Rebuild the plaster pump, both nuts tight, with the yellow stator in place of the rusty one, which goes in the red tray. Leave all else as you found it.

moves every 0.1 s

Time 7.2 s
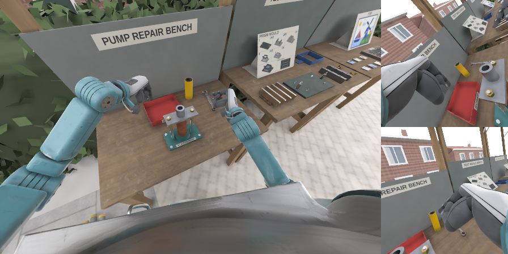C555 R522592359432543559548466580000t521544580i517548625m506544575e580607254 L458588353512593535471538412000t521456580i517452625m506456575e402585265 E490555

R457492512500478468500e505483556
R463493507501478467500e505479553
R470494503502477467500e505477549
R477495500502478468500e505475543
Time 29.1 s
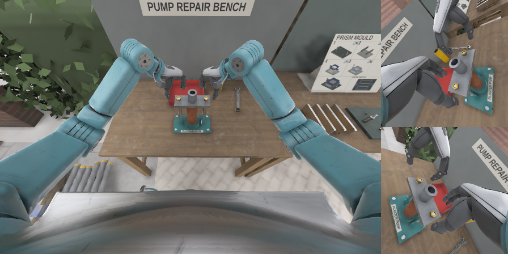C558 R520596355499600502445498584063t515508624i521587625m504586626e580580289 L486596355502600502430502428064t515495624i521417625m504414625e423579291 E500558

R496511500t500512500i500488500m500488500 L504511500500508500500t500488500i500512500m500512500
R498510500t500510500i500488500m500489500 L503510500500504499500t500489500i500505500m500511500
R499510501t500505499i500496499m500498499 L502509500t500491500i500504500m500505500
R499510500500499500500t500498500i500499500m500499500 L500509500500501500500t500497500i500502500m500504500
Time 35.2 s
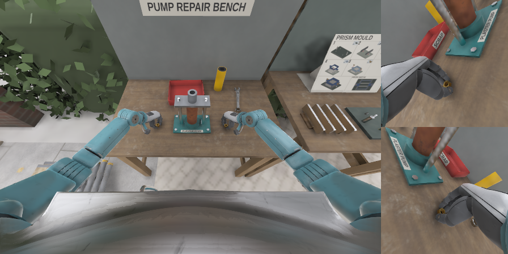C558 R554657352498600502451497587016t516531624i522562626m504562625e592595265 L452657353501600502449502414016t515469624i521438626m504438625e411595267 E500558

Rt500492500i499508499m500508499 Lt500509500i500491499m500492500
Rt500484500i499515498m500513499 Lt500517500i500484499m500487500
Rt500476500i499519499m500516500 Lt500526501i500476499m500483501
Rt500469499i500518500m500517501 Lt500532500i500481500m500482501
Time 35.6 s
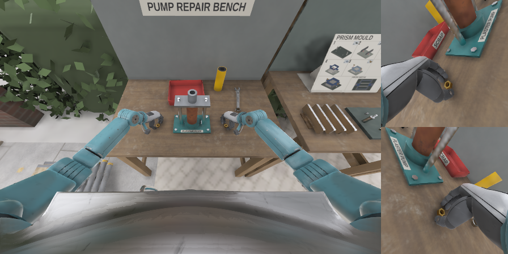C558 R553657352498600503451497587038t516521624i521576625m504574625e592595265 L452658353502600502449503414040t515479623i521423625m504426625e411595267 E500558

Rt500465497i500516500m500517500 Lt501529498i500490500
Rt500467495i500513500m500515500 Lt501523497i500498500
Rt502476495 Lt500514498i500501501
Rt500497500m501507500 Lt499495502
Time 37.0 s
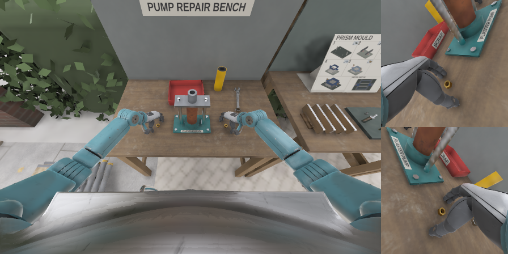C558 R554658351498600502451498587081t515498624i521594625m504594625e592595265 L452658352501600501449502414068t515498624i521415626m504415625e411595267 E500558

Rt500507501 Lt502464496i500520498m500510498
Lt500499499i500494500m500496500
Lt500512500
R500502501t500505501 Lt499522501
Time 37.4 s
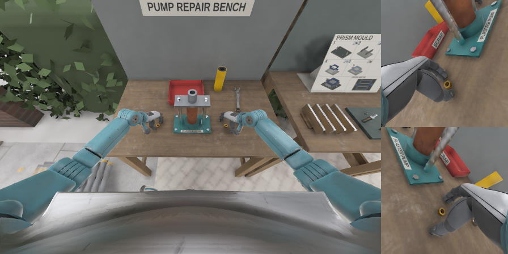C558 R554658351498600502451498587080t515500624i521594625m504594625e592595265 L452657352501600502449502414048t515481624i521419625m504417625e411595267 E500558

Lt500519500
R500502501501500500500 Lt500515499
Lt500511499
R500502500t499505501
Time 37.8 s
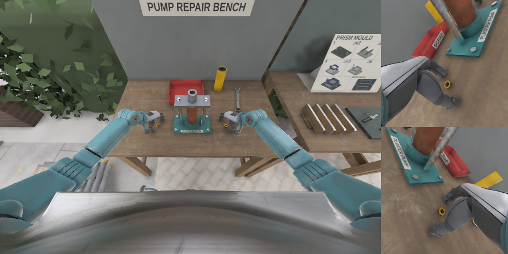C558 R554658351499600502451498587080t516499624i521594625m504594625e592595265 L452658352501600502449502414069t515498624i521414625m504414625e411595267 E500558

L499501499t500503500
R500500500 L499498499t500500501
R500499500 L500492500t500498500
R500498500 L500481501t500494500
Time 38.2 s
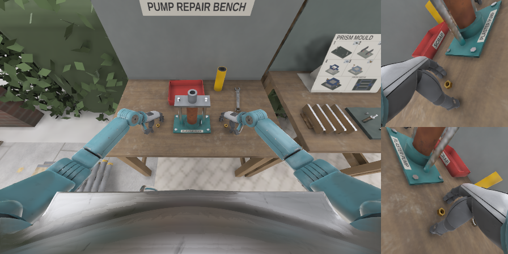C558 R554657351499600502451498587077t515502625i521594625m504594625e593595265 L452656352501600502449502414071t515500624i521414625m504414625e411595266 E500558

R500495500t499502500 L502469501501500500500t500493500
R500490500t500497499 L506459504502502501500
R500486500t500496499 L513454508503504502500
R500485500 L518452512503506504500
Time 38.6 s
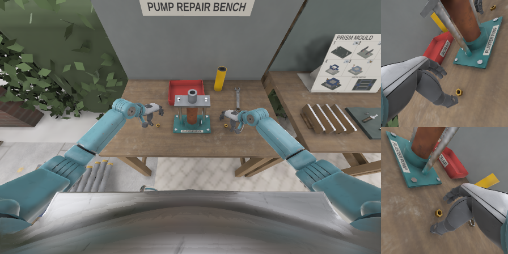C558 R554654351499600502451497587077t515502625i521594625m504594625e594594264 L454640354500600505447504416065t515494624i521414625m504414625e408593268 E500558

R500484501 L521452513504508504500
R500481501499502502500 L522451514504508504500
R499477501499503503500 L522451514504508504500
R498476500498503504500t501499500 L523451514505508504500
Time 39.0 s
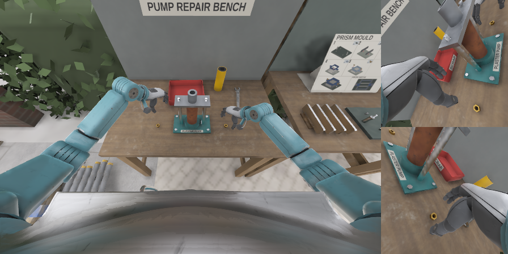C558 R553646351496600502453497588079t515500624i521594625m504594625e596593264 L463620360494599511437505422064t515493624i521414625m504414625e411587278 E500558

R498476500498503504500 L523452513505508504500
R498475501498504505500 L522452514504508504500
R498474502497505506500 L523453513504508504500
R497474502497505507500 L528455508505509504500
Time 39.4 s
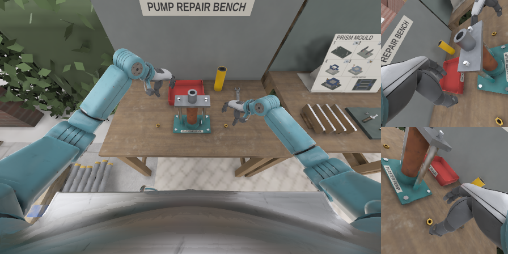C558 R552635351489599499459497591080t515499624i521594625m504594625e598591265 L472599366490598518428506431064t515493624i521414625m504414625e417578289 E500558

R497474501497505507500 L532460501506510505500
R497474501497506507500 L534472492507512507500
R497474501497506507500 L535483484509514508500
R497475501497505506500 L537493477509515508500
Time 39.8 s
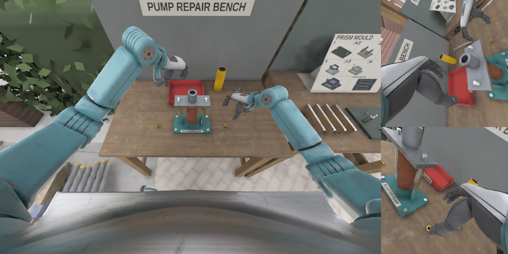C558 R550624352479598496467497594080t515499624i521594625m504594625e599590267 L486587363485594531417505445064t515493624i521414625m504414625e423573296 E500558

R497474501497505506500 L538499474509515507500
R497474501497506507500 L538504473508515507500
R497474501498506507500 L532510478507514507500
R497475501497505507500 L519520489504508504500
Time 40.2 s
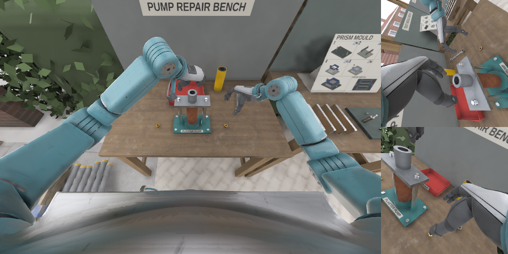C558 R549613352469595494475497597080t515499624i521594625m504594625e599588269 L501588354483588545407501464064t515493624i521414625m504414625e429575296 E500558

R497476501497505506500 L508527500502503501500
R497479501498504505500 L501529505
R497483501498504505500 L498525505
R498484501498504504500 L498517503
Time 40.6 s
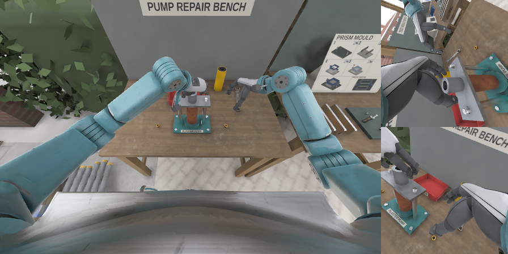C558 R548604352461592493481499598080t515499624i521594625m504594625e599587271 L503599354484587547406500467064t515493624i521414625m504414625e429579293 E500558

R499487501499503503500 L499510501
R500493500499501502500
R500498500
L500500500
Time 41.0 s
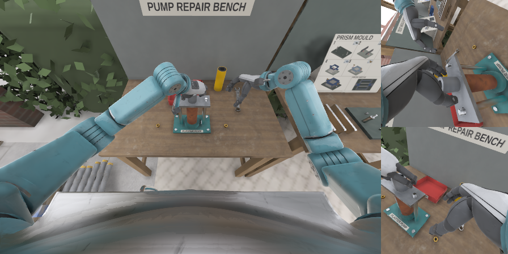C558 R547600353458591493484500599080t515499624i521594625m504594625e599586272 L503601355484587547406500467064t515493624i521414625m504414625e429580292 E500558

hold
Lt500495500i500505500m500504500
Lt500494500i500506500m500505500
Lt500494500
Lt500495500i500505500m500505500
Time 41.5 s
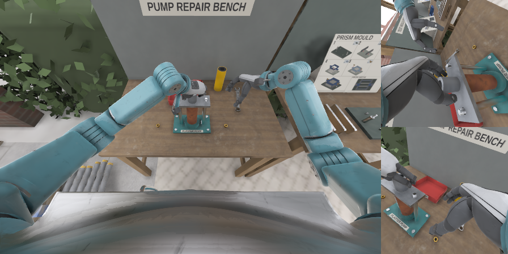C558 R547600353458591493484500599080t515499624i521594625m504594625e599586272 L503601355484587547406500467055t515488624i521419625m504418625e429580292 E500558

Lt500495500i500505500m500505500
Li500505500
Lt500496500i500505500m500504500
Lt500496500i500505500m500504500
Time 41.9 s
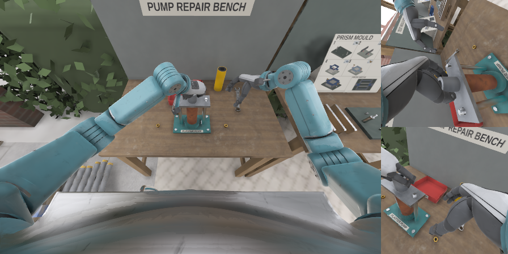C558 R547600353458591493484500599080t515499624i521594625m504594625e599586272 L503601355484587547406500467045t515484624i521425625m505423625e429580292 E500558

Lt500496500i500504500m500504500
Lt500496500i500499500m500504500
Lt500496500m500504500
Lm500504500
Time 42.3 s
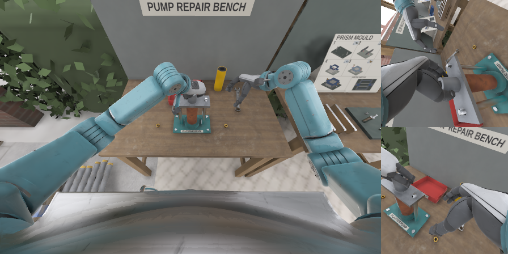C558 R547600353458591493484500599080t515499624i521594625m504594625e599586272 L503601355484587547406500467038t516479624i521425625m505428625e429580292 E500558

Lt500496500m500499500
Li500504500m500501500
Lt500489498i500509499m500504499
Lt501482496i500513498m500507498
Lm500507498
Lt501481495i500512497m500509498
L500499500
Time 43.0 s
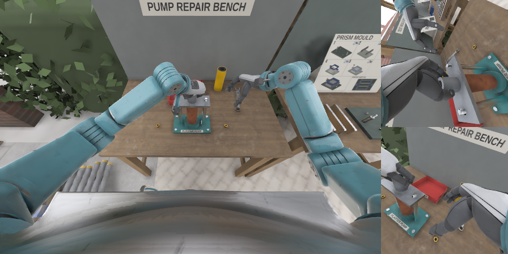C558 R547600353458591493484500599080t515499624i521594625m504594625e599586272 L503601355484587547406500467033t516477624i521428625m505429625e429580292 E500558

L500496500
L500491500
L500484500500500500500
L500477500
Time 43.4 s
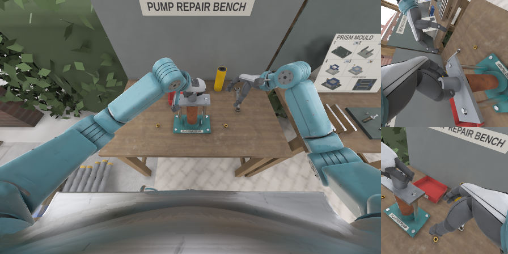C558 R547600353458591493484500599080t515499624i521594625m504594625e599586272 L503597355483587547406500467033t516477624i522428625m505429626e429579293 E500558

L501471499
L498469499
L491468498
L479472498
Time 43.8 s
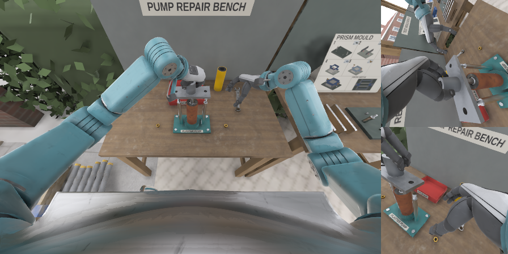C558 R547600353458591493484500599080t515499624i521594625m504594625e599586272 L500585354484587547406500467033t516477624i522429625m505429626e429574296 E500558

L463483496
L451494495
L446500494
R496499500 L446501494
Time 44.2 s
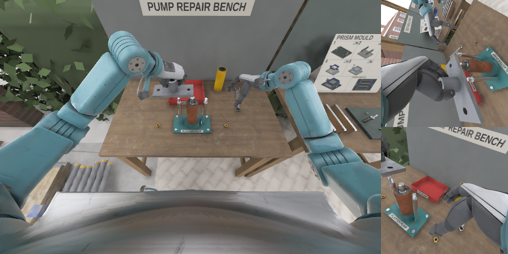C558 R547600353458591493484500599080t515499624i521594625m504594625e599586272 L480583352484587547406500467033t516477624i522429625m505429626e414573292 E500558

R486498501 L447500494
R474496502 L447500494
R463495503 L447500494
R457495504 L447500494
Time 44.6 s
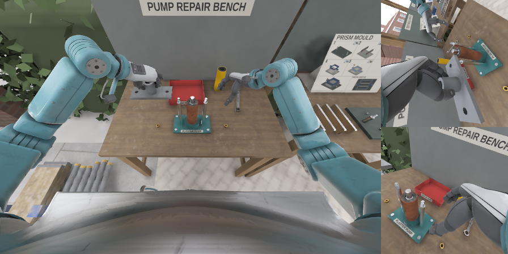C558 R535598354458591493484500599080t515499624i521594625m504594625e593587276 L458583350484587547406500467033t516477624i522429625m505429626e396572281 E500558

R454494505 L447499494
R453494505 L449499495
R453496504 L457499495
R457501503 L469500496
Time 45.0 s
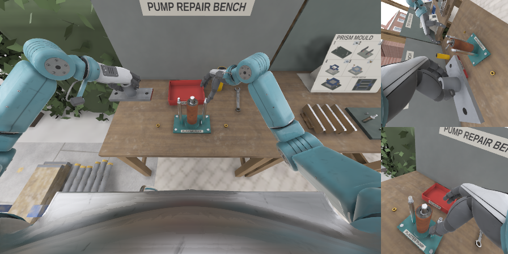C558 R515597356458591493484501599080t515499624i521594625m504594625e581587283 L438583348484587547406500467033t516477624i522429625m505429626e383567269 E500558

R466512502 L484499498
R475523500
R483530499
R489532499
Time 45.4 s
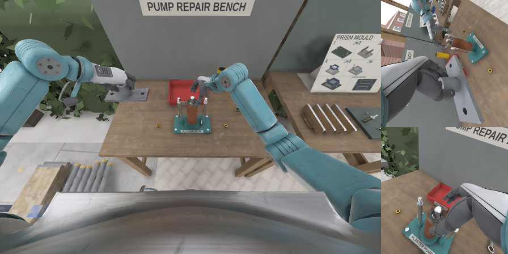C558 R505606356458591493484501599080t515499624i521594625m504594625e572589283 L436583348484587547406500467033t516477624i522429625m505429626e380566266 E500558

R492530498e498507491
R495525498e504503495
R498517499e506500498
R500510500e506499500
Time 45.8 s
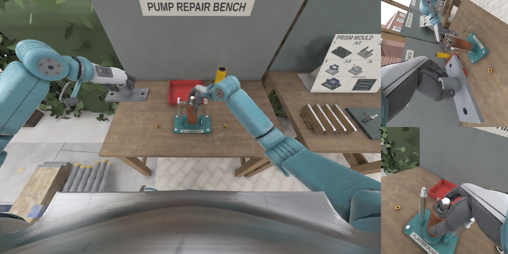C558 R503616356458591493484500599080t515499624i521594625m504594625e573591281 L436584348483587547406500467033t516477624i522429625m505429626e381566266 E500558

R500504500
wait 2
Rt500502500i500498500m500498500
Rt500505500i500494500m500495500
Rt500505500i500494500m500495500
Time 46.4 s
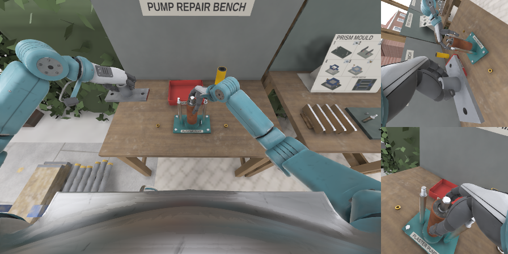C558 R503617356458591493484500599076t515501624i521592625m504593625e574591281 L436583348484587547406500467033t516477624i522429625m505429626e381566266 E500558

Rt500505500i500494500m500495500
Rt500505500i500494500m500495500
Rt500505500i500494500m500495500
Rt500505500i500494500m500495500
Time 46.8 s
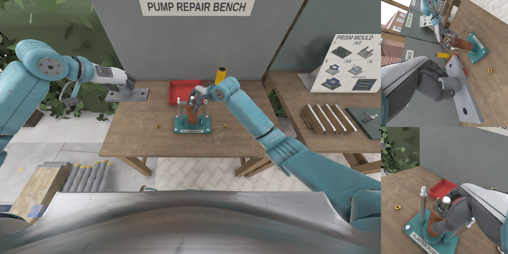C558 R503617356458591493484500599063t516507624i521585625m504586625e574591281 L436583348484587547406500467033t516477624i522429625m505429626e381566266 E500558

Rt500505500i500495500m500495500 Lt499481495m500508497
Rt500505500i500495500m500495500
Rt500505500i500495500m500495500
Rt500504500i500500501m500495500
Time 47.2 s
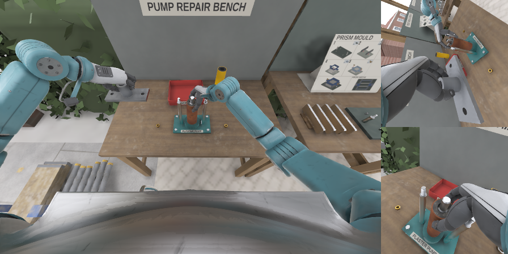C558 R503616356458591493484500599053t516512624i521580625m504580625e574591281 L436584348484587547406500467033t516477624i522429625m505429625e381566266 E500558

Rt500501500i500499500m501500500
Rt500512499i499492499m500497499
Rt501523496i499484497m500494498
Rt502529494i499480496m500490498
hold
Rt502529493i500479496m501489498
R500496500
R500490500
R500482500
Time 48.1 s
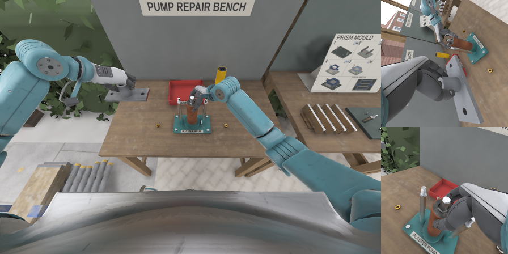C558 R503616355459591492484501599049t514514624i522579625m504579625e574591281 L436584348484587547406500467033t516477624i522429625m505429625e381566266 E500558

R500473501
R501467500t505529494
R501466500
R500465500
